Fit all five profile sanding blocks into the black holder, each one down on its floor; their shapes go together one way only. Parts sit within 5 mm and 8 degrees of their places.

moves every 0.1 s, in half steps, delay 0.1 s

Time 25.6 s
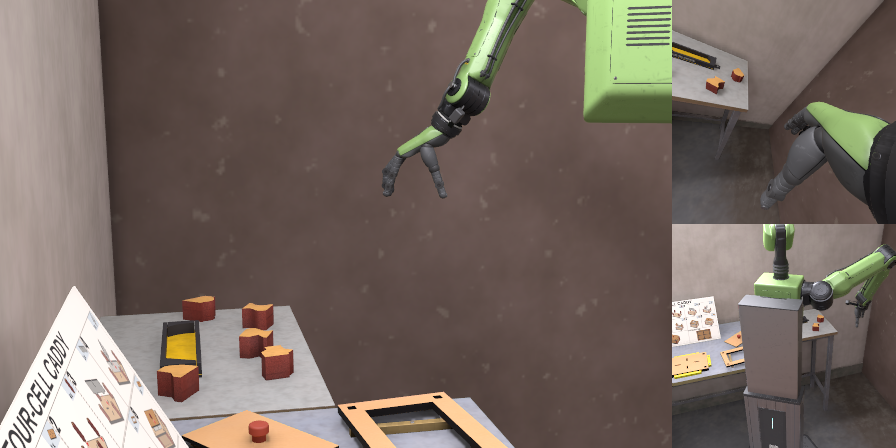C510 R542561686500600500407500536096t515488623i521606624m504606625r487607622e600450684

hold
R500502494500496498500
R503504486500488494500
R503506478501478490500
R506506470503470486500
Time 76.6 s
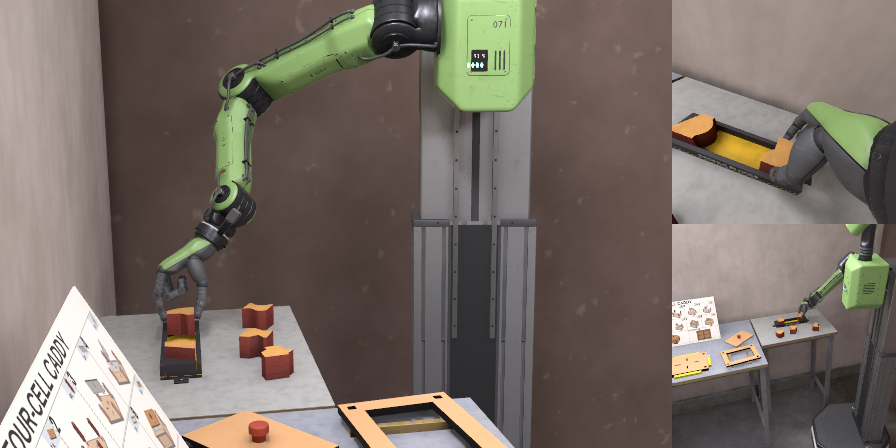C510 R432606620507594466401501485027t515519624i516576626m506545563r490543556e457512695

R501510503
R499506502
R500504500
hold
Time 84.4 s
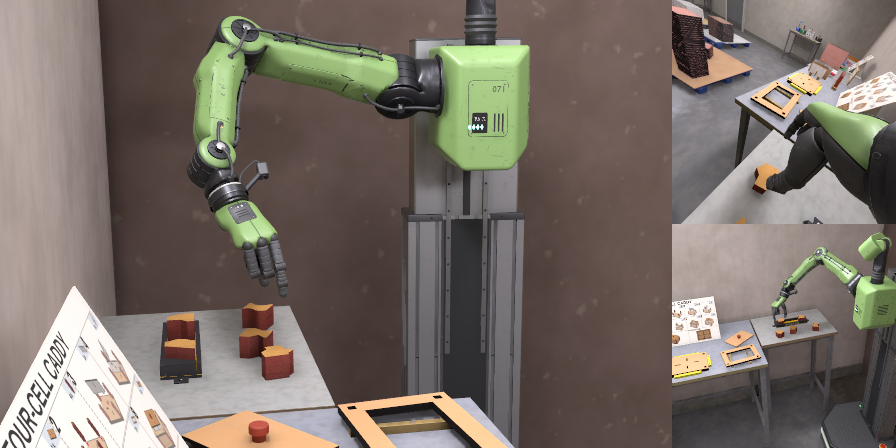C510 R477583577522597507542497409044t515506624i516587626m506544574r490540566e457490649

R501550498e500546500
R501548498e500546500
R500548497e500546500
R500544497e500544500
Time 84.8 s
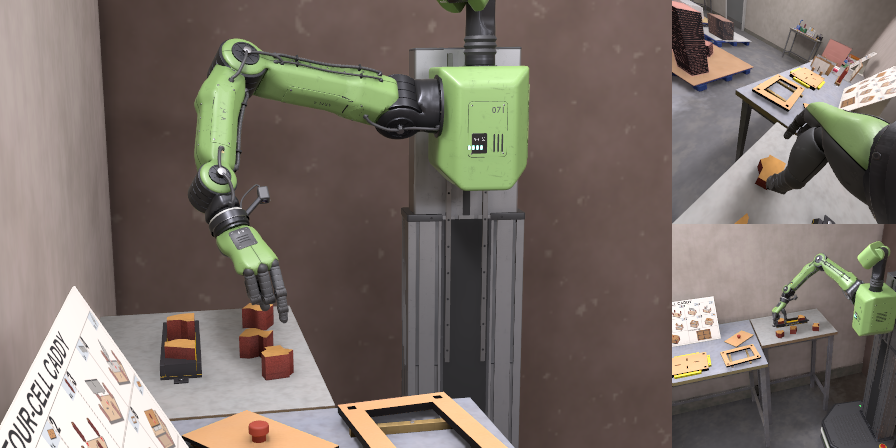C510 R477595577522597507542497409044t515506624i516587626m506544574r490540566e457503649

R500536497e500542500
R500524497e500532500
R501512498e500516500
hold
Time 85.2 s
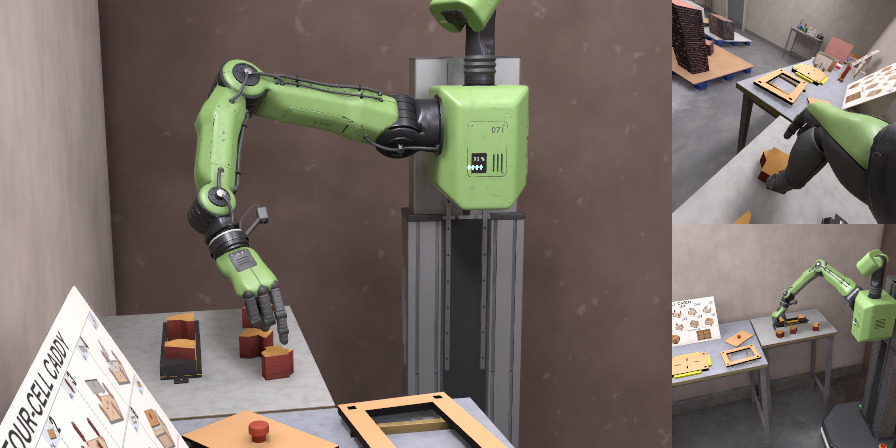C510 R477601577523597507543497410044t515506624i516587626m506544574r490540566e457510649

hold
hold
hold
R503510502500502503500
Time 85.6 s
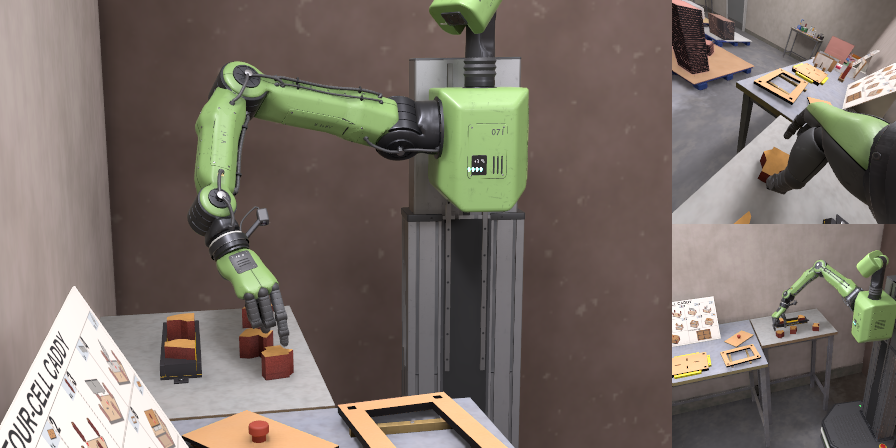C510 R477602577523597507543497410044t515506624i516587626m506544574r490540566e457509649

R505520504501504506500
R504526501498506509500
R503528500497508510500
R502526501498508512500
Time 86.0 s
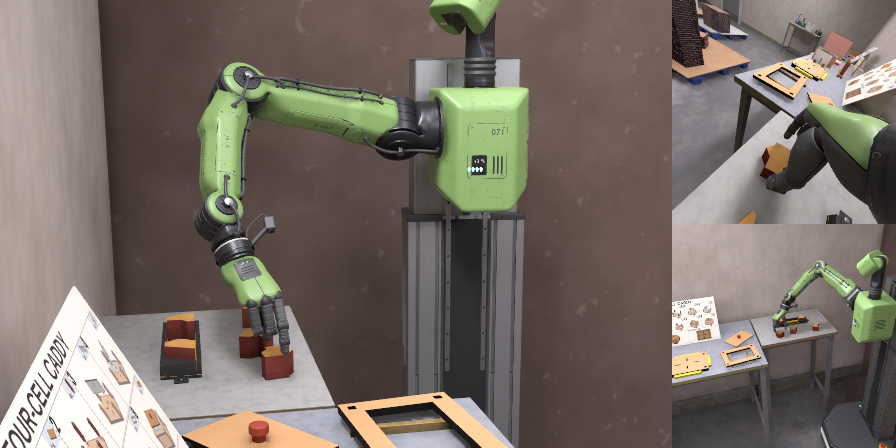C510 R478606577518598506540498408044t515506624i516587626m506544574r490540566e457510648

R502520501500506510500t500503500i500497500
R503514500499504507500t500505500i500495500
R501510498499502504500t500502500i500498500
Rt500506500i500495500r500500499
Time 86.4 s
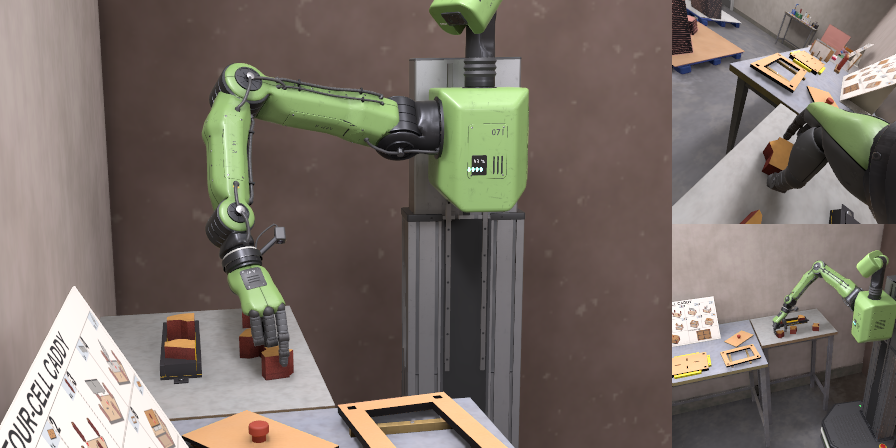C510 R478610577512599505536500407039t515510624i516584626m506544574r490540566e458510647

Rt500499500i500501500r500500501
R502500501t500502500i500497500r500500501
Rt500509500i499489500r500500501
Rt500511500
Rt500501500i500499500r500500499
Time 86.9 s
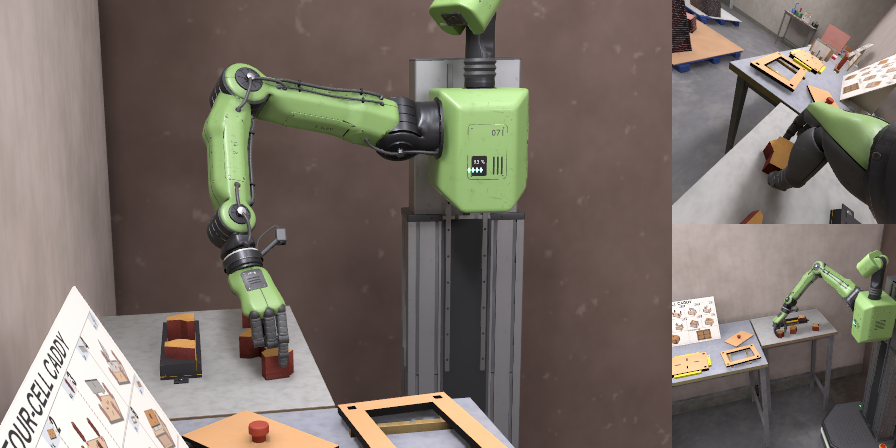C510 R478610577512599505536500407033t515513625i515579626m506544574r490540567e458510647

Rt500505499i501495499m500500499r500500498
Rt501512498i502487497m500500497r500500497
Rt501517497i502483496r500500497
Rm500500497r500500497
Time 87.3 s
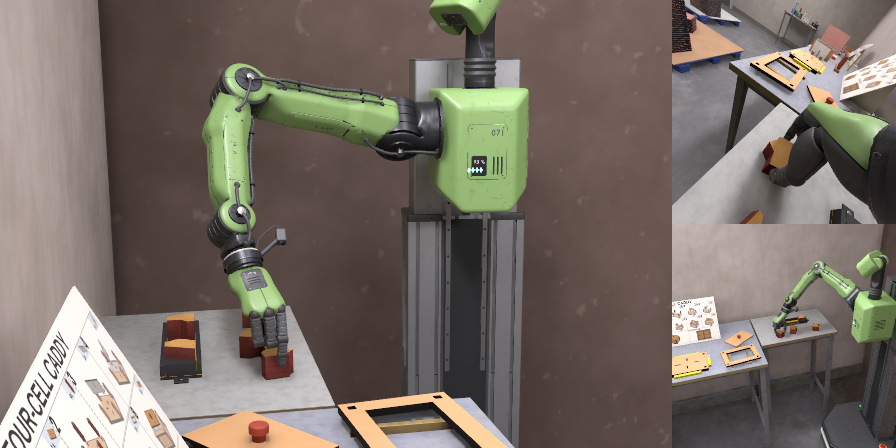C510 R478610577512599505536500407028t515517624i515576625m506544573r490540565e458510647

Rt501518497i502483497m500500497r500500497
Rm500500497r500500497
Rm500500497r500500497
R500498500m500500497r500501497
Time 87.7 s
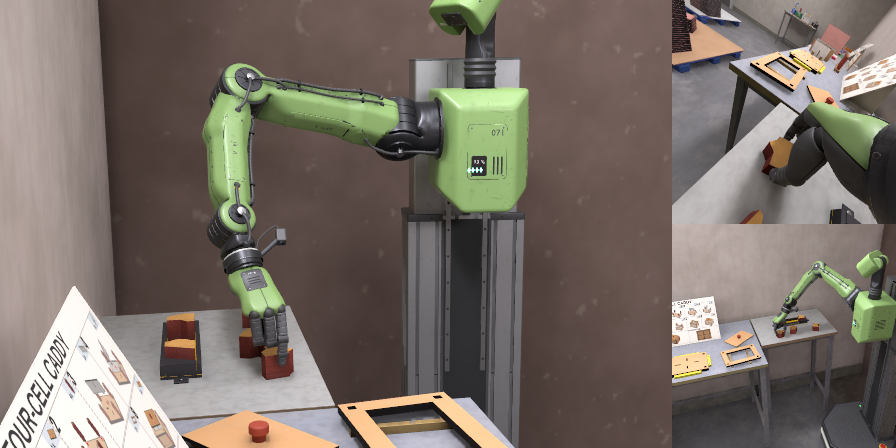C510 R478610577512599505536500407027t515517624i516575625m506544568r490540560e458510647

R500490500501498496500
R500480500502494491500m500500497r500501498
R498464499504490485500
R497450498502488481500
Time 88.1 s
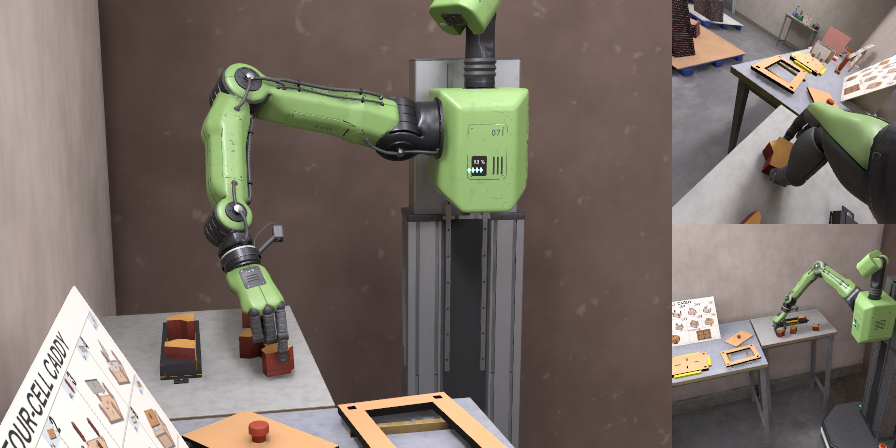C510 R478608577515599505538499407027t515517624i516575625m506544566r490541558e458510647

R497442495493492479500t502518497m500501498r500501499
R496442489481498482500
R493460479466512488500
R492480471457526493500
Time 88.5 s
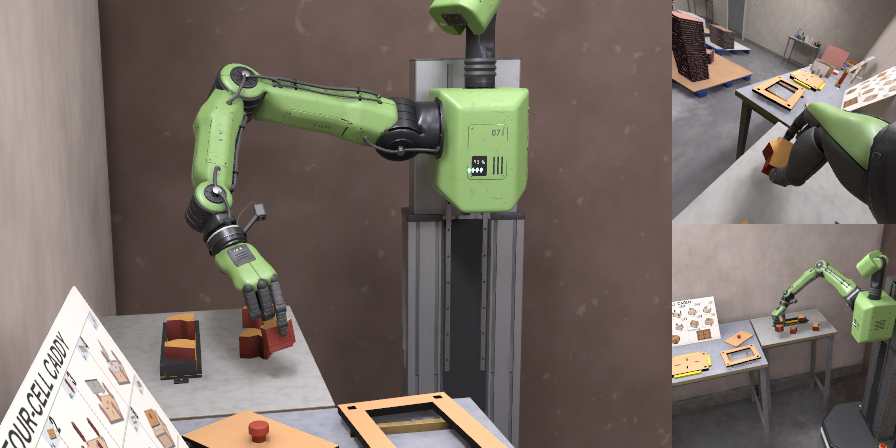C510 R478597575528596502543489410028t515517624i516575625m506544563r490542557e455511653

R492492468458534498500
R491498467462538500500
R492498468467540499500
R491498473470544499500
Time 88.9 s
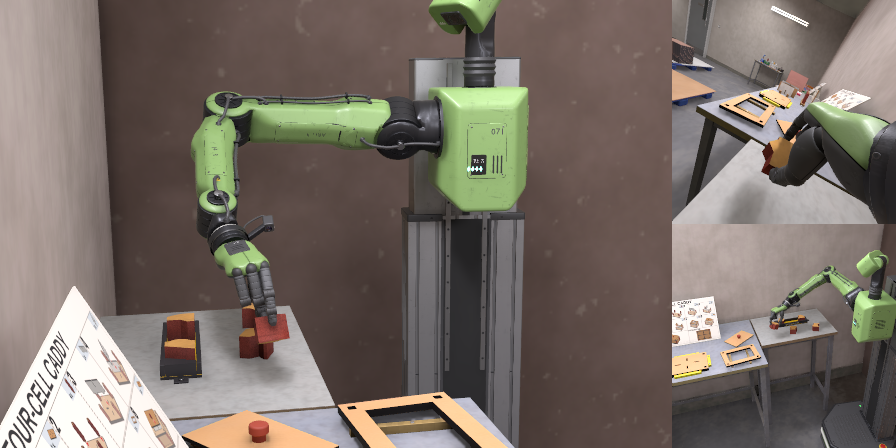C510 R475594567527591467522461410028t515517624i516575625m506545563r490542556e449525668

R487498474474546497500
R483500476478546495500
R480500477484548495500
R479498475488550493500
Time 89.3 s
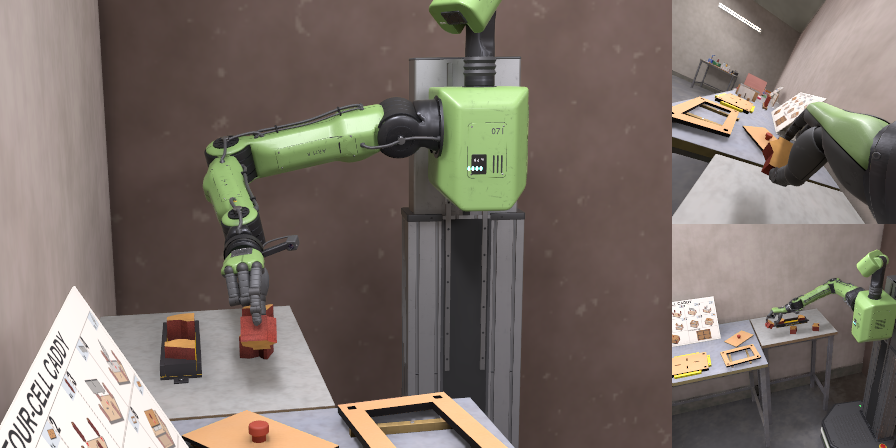C510 R472593561514582444492445417028t515517624i516575625m506545563r490542556e450547677

R476498476492550491500
R472500475496552489500
R470500473502552488500
R468500472508550486500
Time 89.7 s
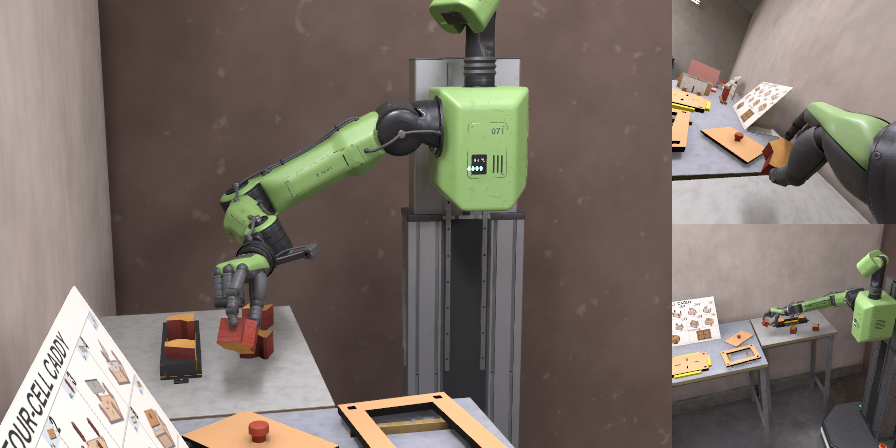C510 R466593556497578437460442429028t515517624i516575625m506545563r490542556e459570675

R468500472512548484500
R470500473519546482500
R475500477526544480500
R480502484532542477500
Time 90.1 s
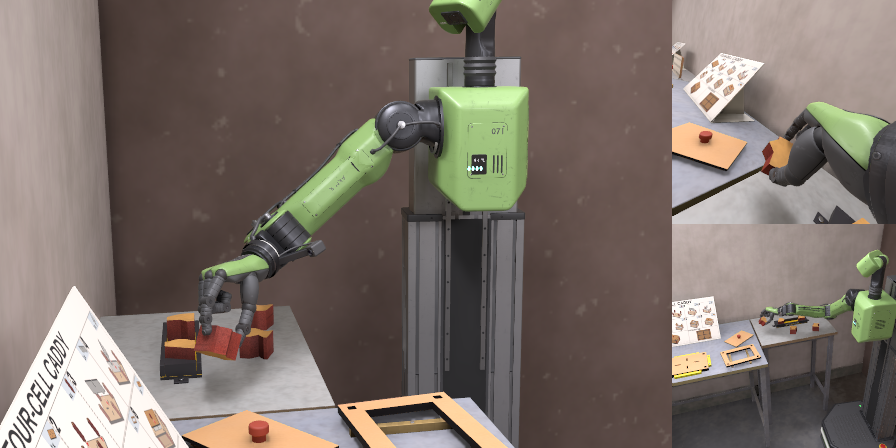C510 R460594551487584448431454444028t515517624i516575625m506545563r490542556e472584661

R490502490536538475500
R501500496538532472500
R510496500536522475500
R515494504529514480500
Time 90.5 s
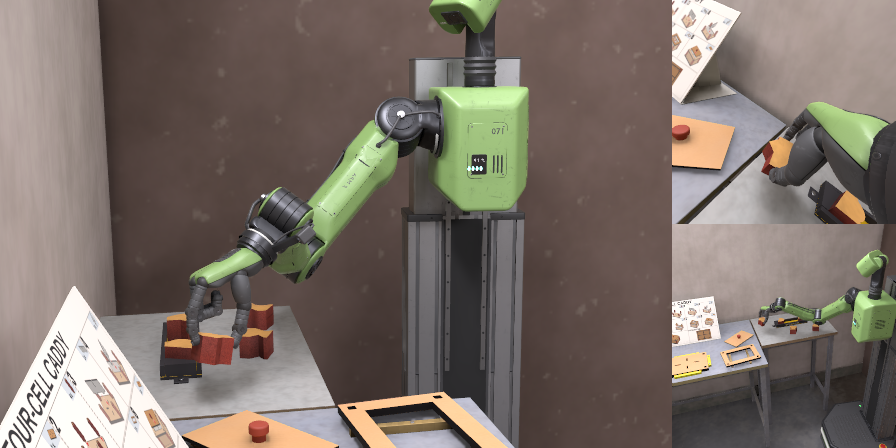C510 R459595549496597477410486458028t515517624i516575625m506545563r490542556e485582636

R513496506520508485500
R509496505512506492500
R503498502505502497500
R502498501t503518497i501483497r500501499
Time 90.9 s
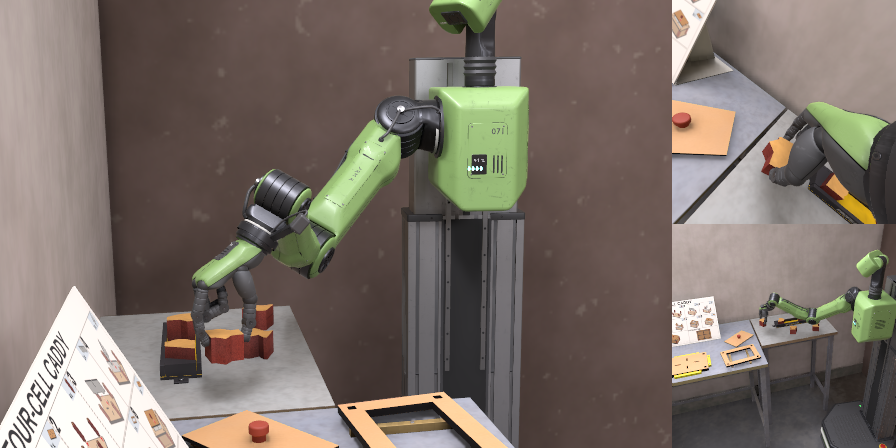C510 R462594550504599490407500463028t515517624i516575625m506545563r490542556e488579631

R502500501500500500500
hold
R500500500 B499500499
B491500491
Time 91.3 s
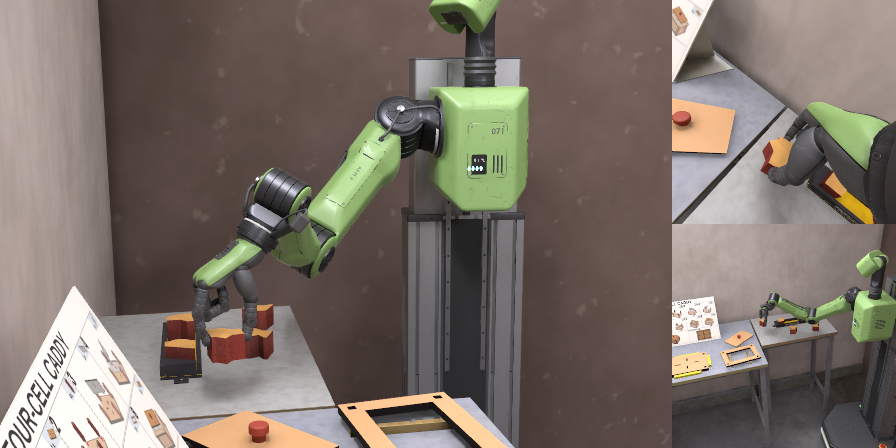C510 R462594550504599491407501463028t517517625i515575626m506545563r490543556e488579631

B476500478
Rt500518496 B461501466
R497492510 B450502458
B446502454
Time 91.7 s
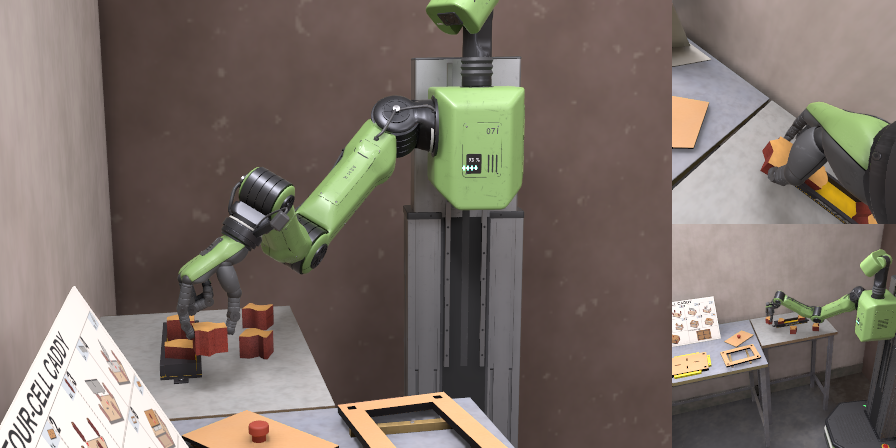C510 R452595566504600491405501469027t517517625i515575626m506545563r490543556e483579645

B448502457
B458501464
B472500475
hold
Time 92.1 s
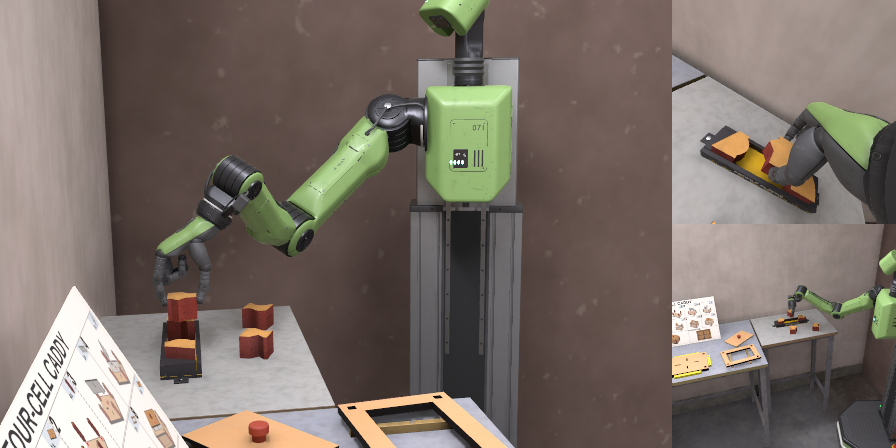C510 R434594608502599490402500482027t517518624i515575626m506545563r490543556e476579683

R502504492t499517497i502482496
hold
hold
hold
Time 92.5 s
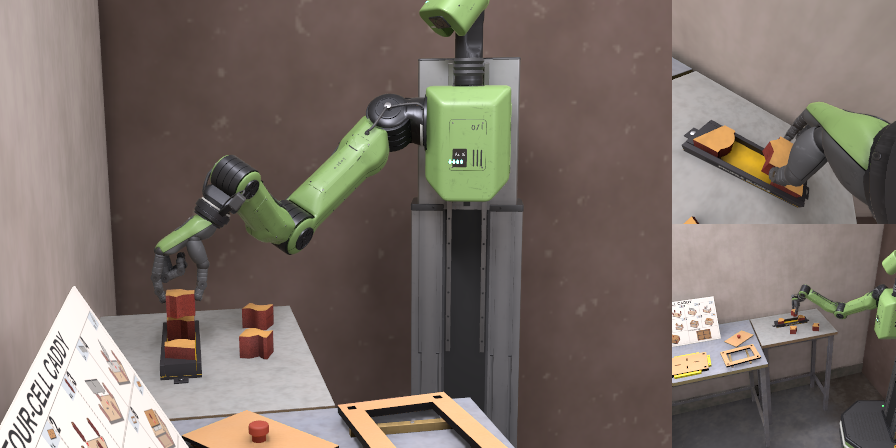C510 R434594608502599490402501482027t516517624i515575625m506545563r490543556e477579683

hold
hold
hold
hold
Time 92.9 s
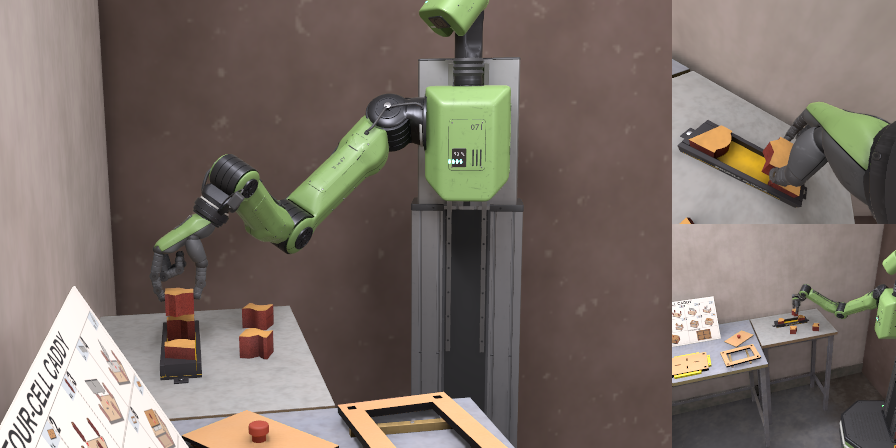C510 R434594610502599490401500483027t515517624i515575625m506545563r490543556e476579683

R502500501
R502512501500498500500
R500524500501496503500
R499530502
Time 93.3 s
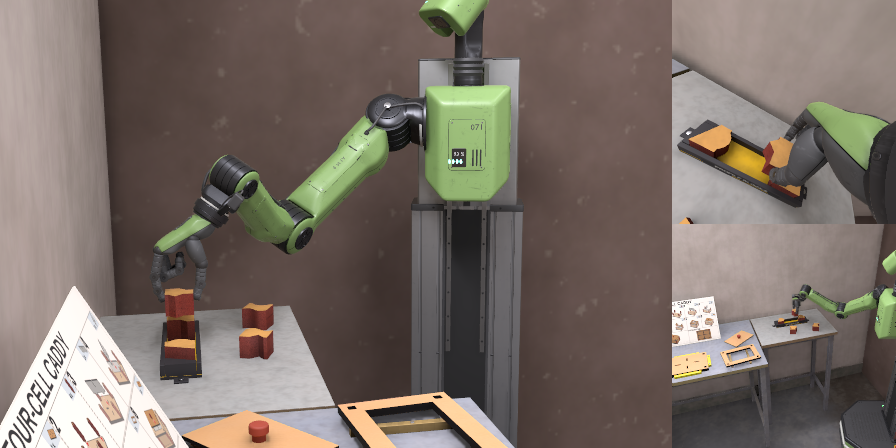C510 R434595610502599490402500483027t515517624i515575625m506545563r490543556e476579684

R500528500
R502524501
R502520501
R500512500
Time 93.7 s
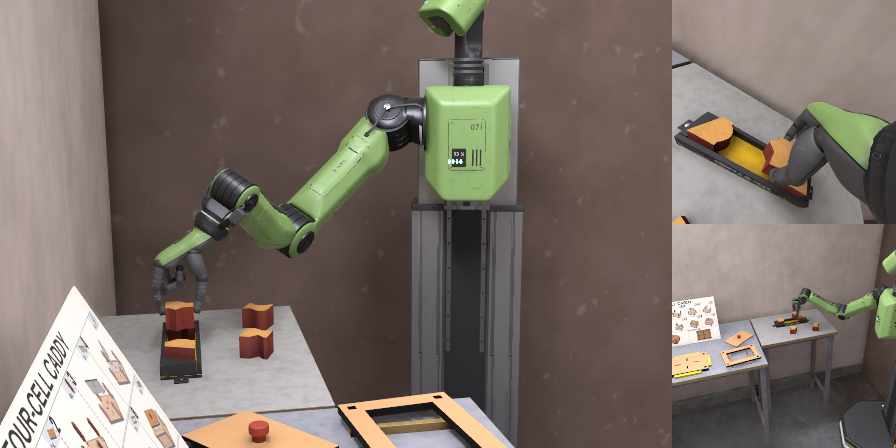C510 R433601610502600490402500481027t515517624i515575625m506545563r490543556e477581686

R501506498
hold
R500502500500500500500
R500500500
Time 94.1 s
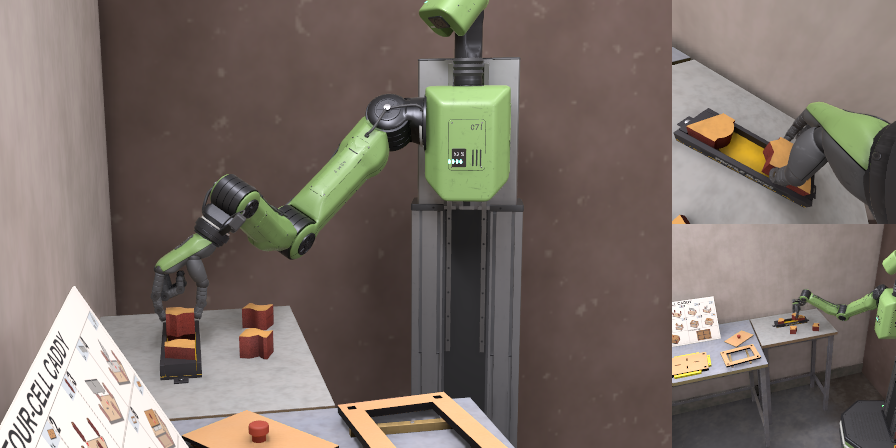C510 R434603610502599490402500481027t515517624i515575625m506545563r490543556e477582686

hold
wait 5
R502500501
R502502501
R502504501
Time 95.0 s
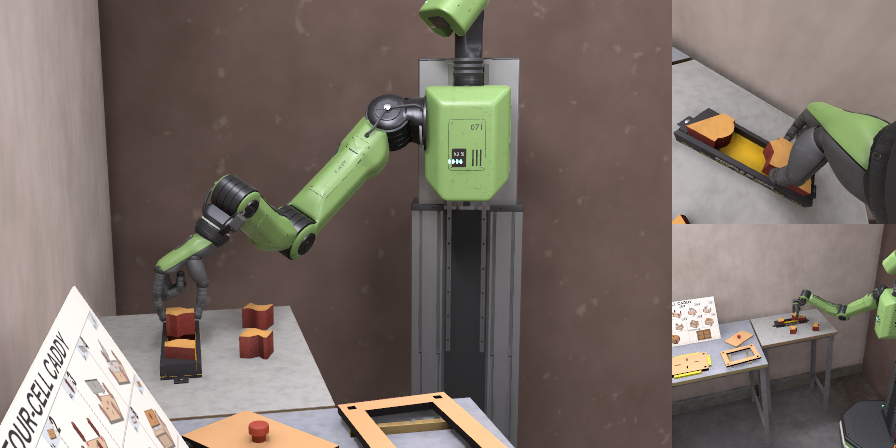C510 R434603610502599490402500481027t515517624i515575625m506545563r490543556e477582686

R500506500498502499500
R500506500
R500506500500500500500
R500510500
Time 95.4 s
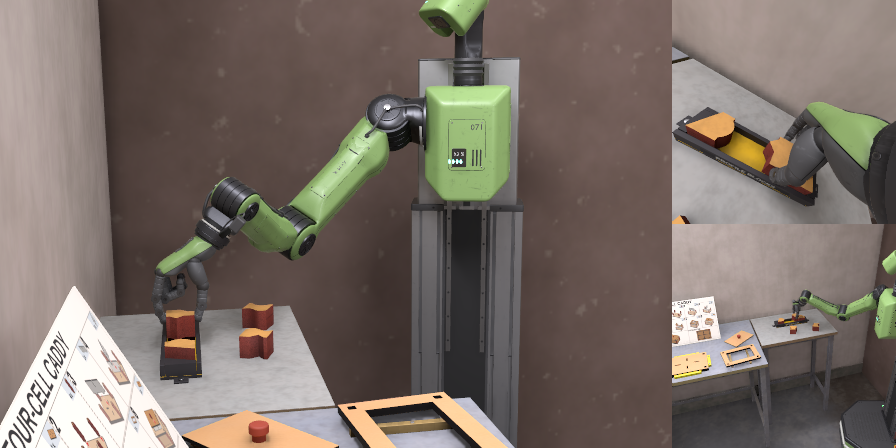C510 R434604610502599489402500482027t515517624i515575625m506545563r490543556e478583687

R500514500
R500516504
R501514507
R499510506
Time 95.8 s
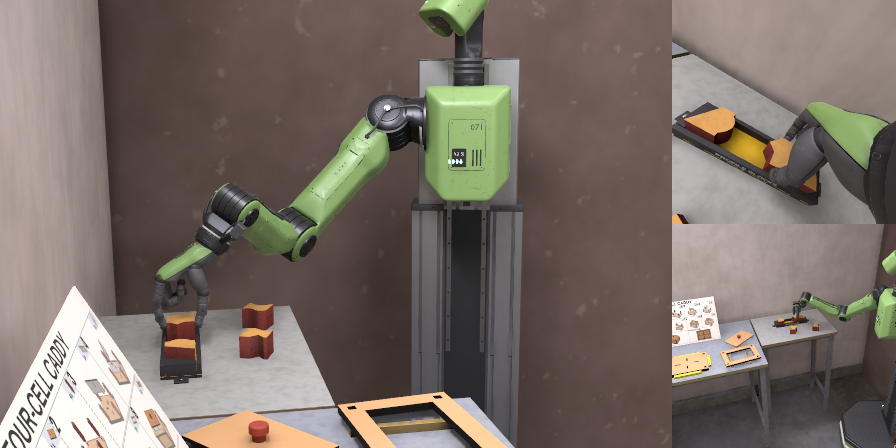C510 R434607610502599490402500482027t515517624i515575625m506545563r490543556e478583687

R500506504
R501504503
R500502500500500500500
hold
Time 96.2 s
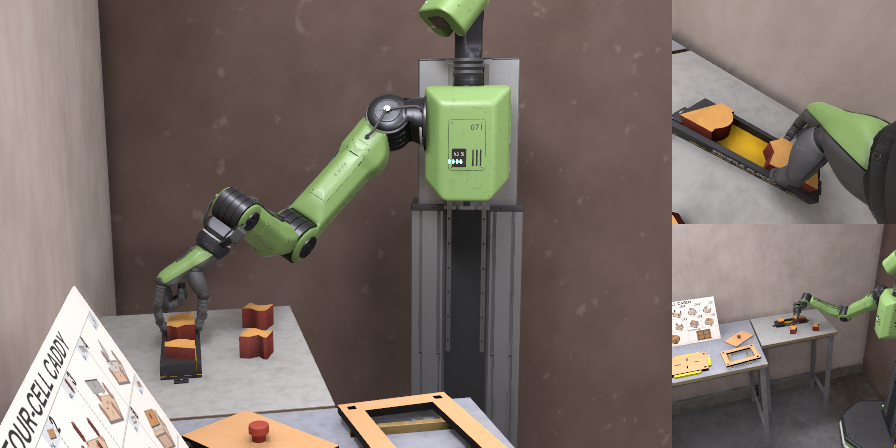C510 R433609611501599490402500482027t515517624i515575625m506545563r490543556e478584689

hold
R502500501t500513498i502487498
Rt500505500i501496500
Rt500499500i500501500
Rt500498500i500502500
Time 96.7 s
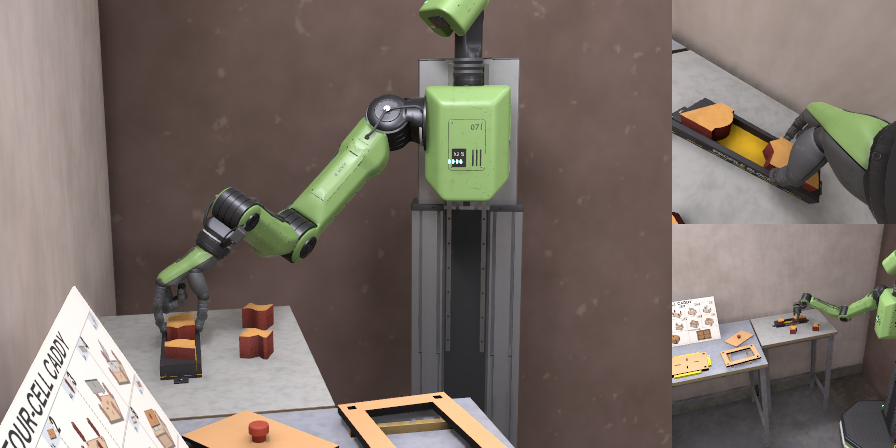C510 R434609611501599490402500482030t515516624i515577626m506545563r490543556e478584689

Rt500497500i500503500
Rt500496500i500503500
Rt500495500i500505500m500499505r500498504
Rt500497500m500498507r500497506
Rm500498508r500498507
Rm500500506r500499506
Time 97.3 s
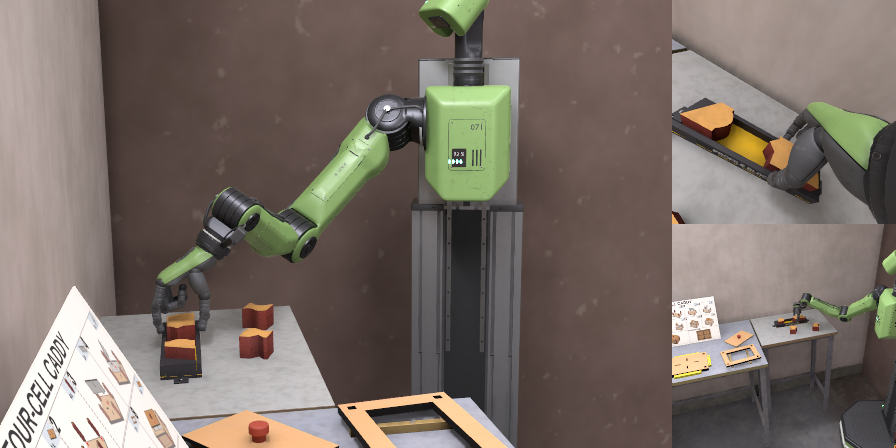C510 R434609611501599490402500482037t515511624i515582626m506543567r490541559e478584689

R500498500t500496500i500504500m500501504r500500504
R500490500t500495500i500505500m500501503r500500503
R502478501498498504500
R505464503494488513500
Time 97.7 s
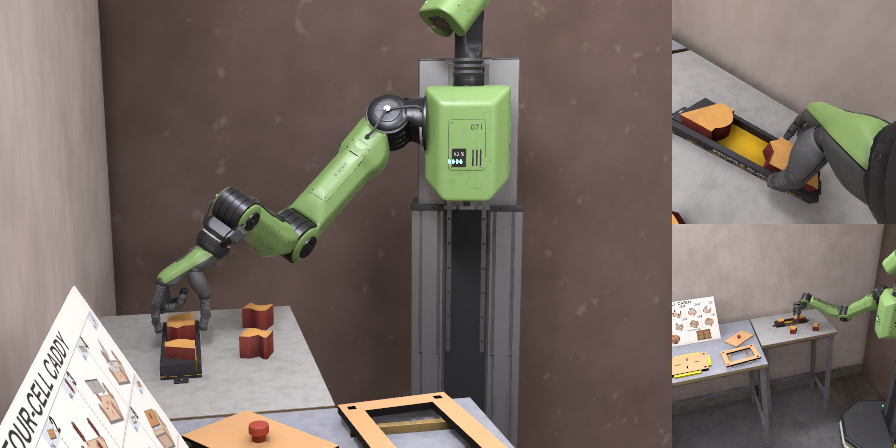C510 R434608611501599490402500482041t515508624i515586626m506543573r490541565e478584689

R512456508490476524500
R516462512490466533500
R518476518493460537500
R520488519495456538500
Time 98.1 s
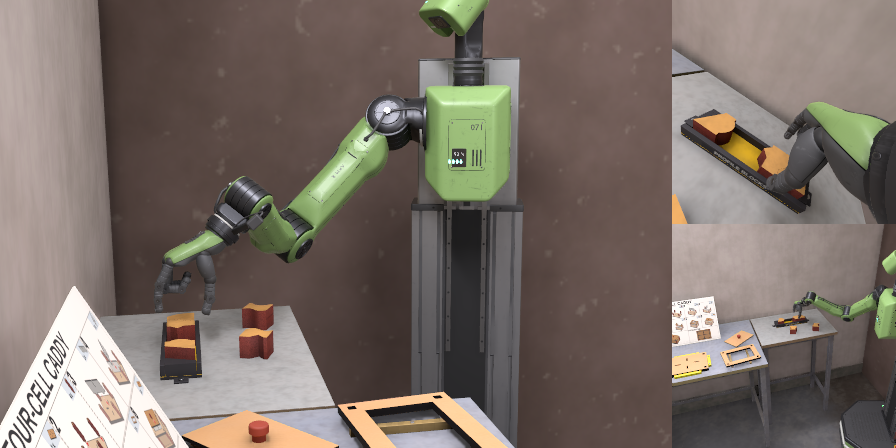C510 R435599613485597482409480464044t515506624i515588626m506543574r490541566e474587701

R519490521497456538500
R518492522501456538500
R520494523504456538500
R522498522505456536500
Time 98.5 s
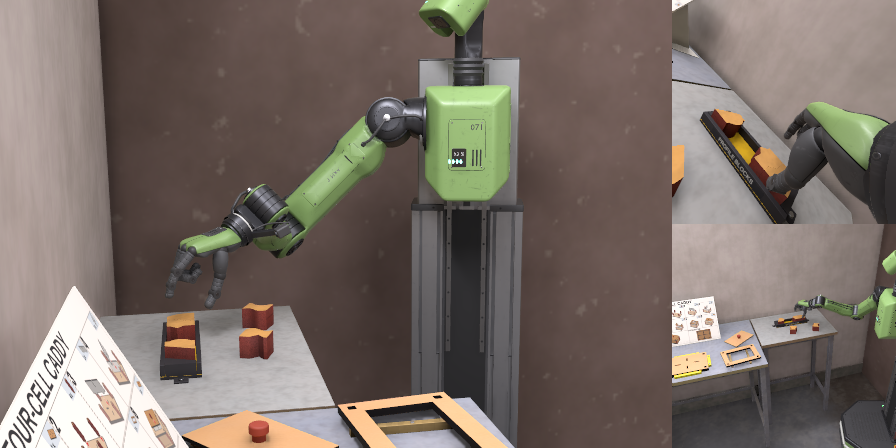C510 R438597617466590473434457438044t515506624i515588626m506543574r490541566e468585719

R521500521507454535500
R522502520510454534500
R522504518511454532500
R524506514513452529500
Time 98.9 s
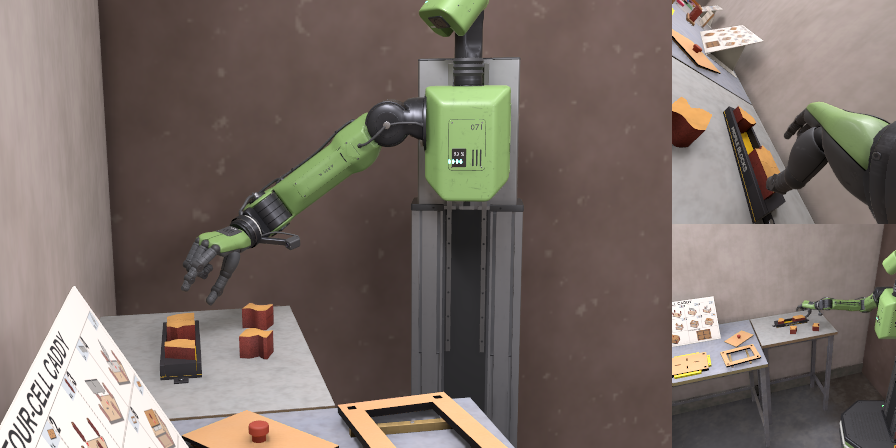C510 R441596621455582466466449421044t515506624i515588626m506543574r490541566e462577731

R524508514513450527500
R523508512514450525500
R525508508515448523500
R526508506517448520500
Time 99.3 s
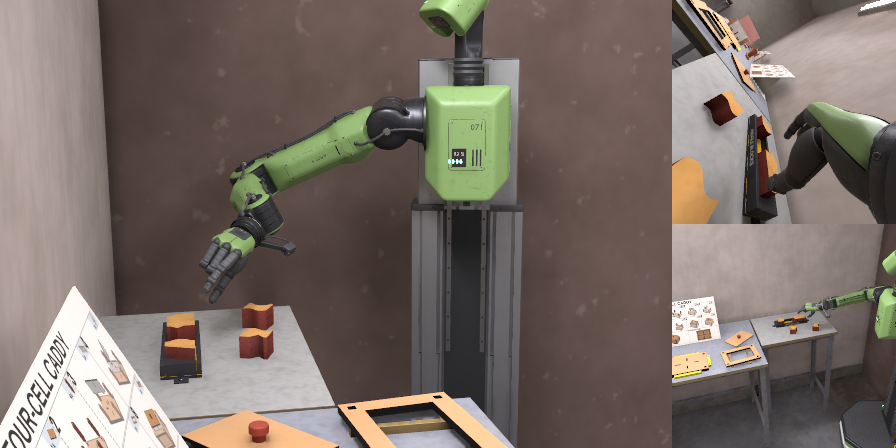C510 R446597623452576457507454411044t515506624i515588626m506543574r490541566e453561738

R526508506516448517500
R524508505518446513500
R524506505519446512500
R525504508519448507500
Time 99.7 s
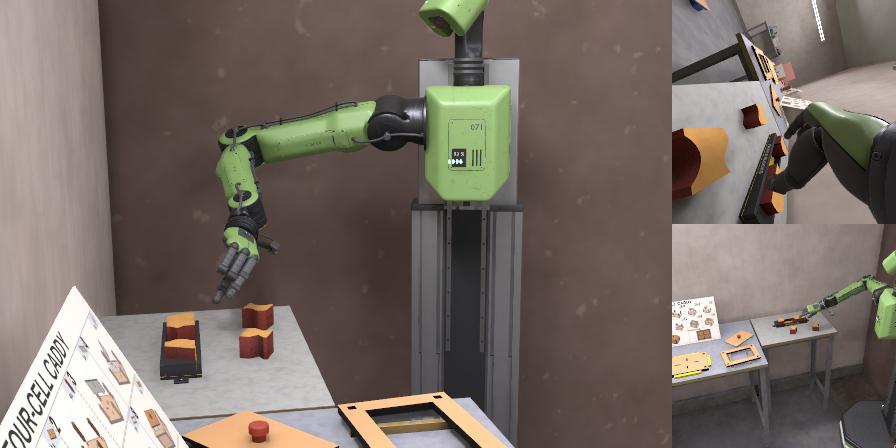C510 R453599625462577448551470419044t515506624i515588626m506543574r490541566e447535733

R525504512521450502500
R522504518525450499500
R521502521526452497500
R519500525527456495500
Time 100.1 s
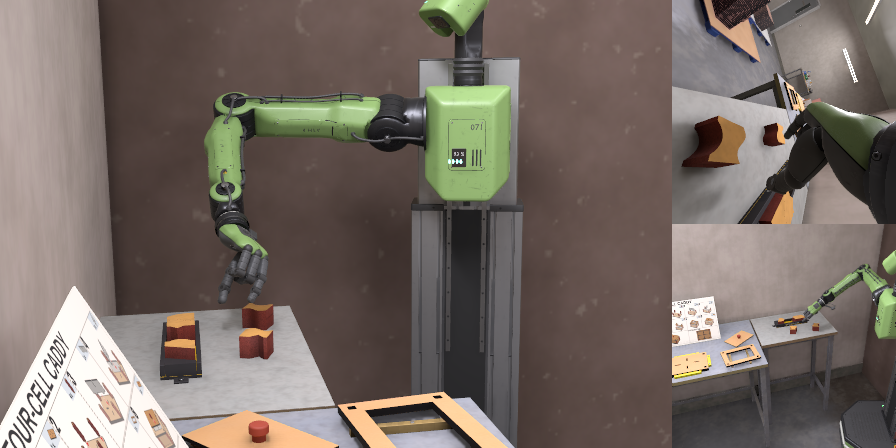C510 R457600627477583449575482437044t515506624i515588626m506543574r490541566e446523725

R516500530530458495500
R514498536533458492500
R514498538536462491500
R511498537533468492500
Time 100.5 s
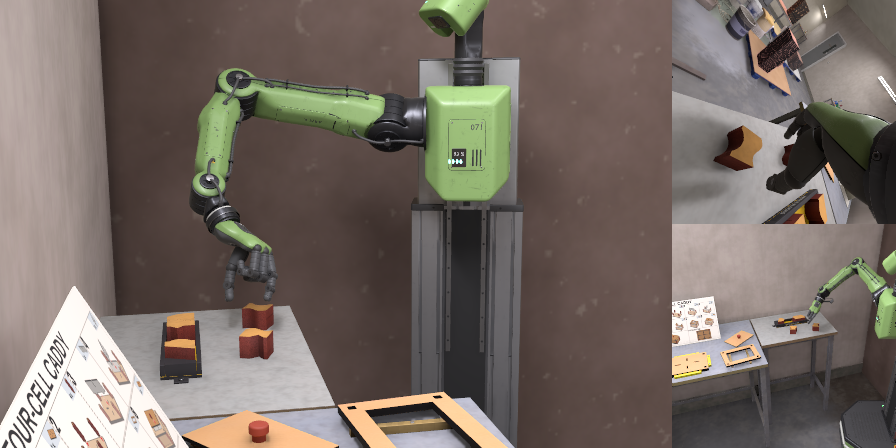C510 R462601634495593463591489461044t515506624i515588626m506543574r490541566e449511712

R509500531528476494500
R506500523521484495500
R504500515513490497500
R501500507507496499500
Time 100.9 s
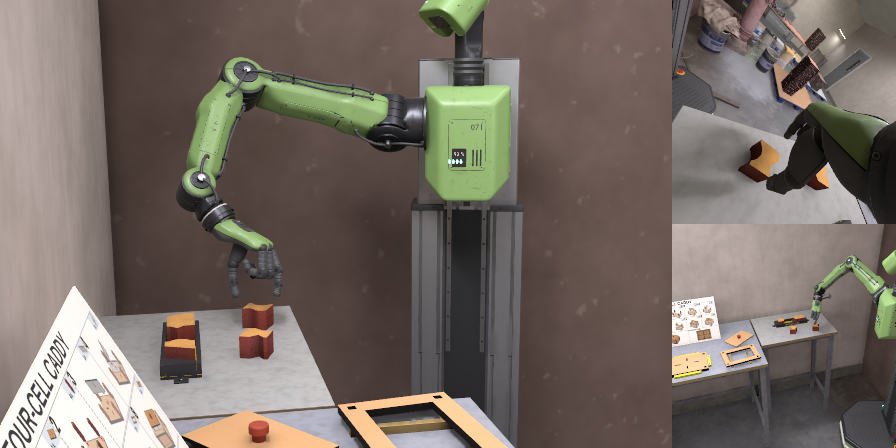C510 R464601641505598483597491476044t515506624i515588626m506543574r490541566e452506702

hold
R502500501
hold
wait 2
R500510500498500504500
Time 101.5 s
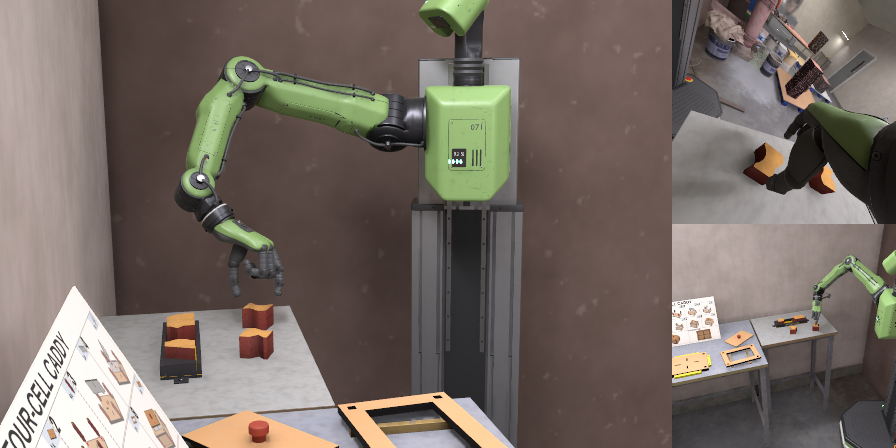C510 R464601642506599486597491478044t515506624i515588626m506543574r490541566e453506700

R500522500497502505500
R502528501498502508500
R502528501497502510500
R503526499497502510500
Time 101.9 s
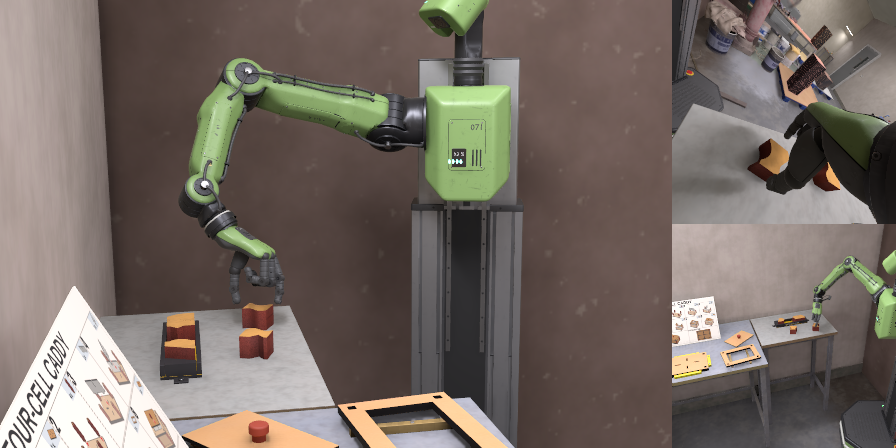C510 R464605642501599485597495477044t515506624i515588626m506543574r490541566e453507700

R502520501496502507500t500503500i500498500
R500514500497502505500t500504500
R500508500t501509500i501492500m500500498r500500498
Rt501500500i500501500m500500501r500499500
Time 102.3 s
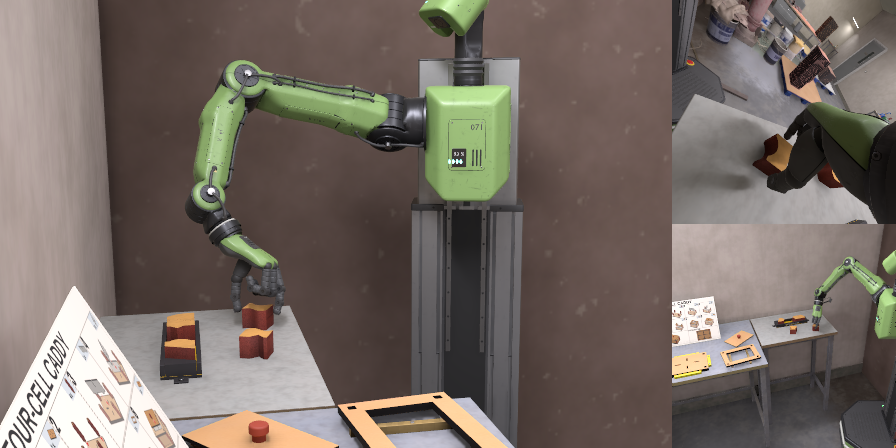C510 R464610642496598483597499476041t515509624i515586626m506543574r490541566e453508699

Rt500507500i500494500m500500499r500500499
Rt500502500i500497500m500500501r500500501
Rt500510500i500490500
Rt500500499i500499500
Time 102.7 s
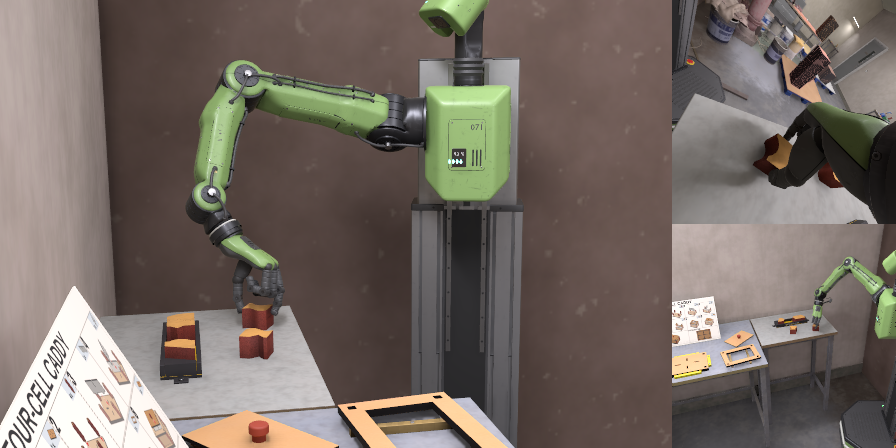C510 R464610642496598483597500476030t515516625i515579626m506543574r490540566e453508699

Rt500507499i500492499m500500499r500500499
Rt500512498i501487497m500500497r500500497
Rt501517497i502483496
Ri502485497m500500497r500500497
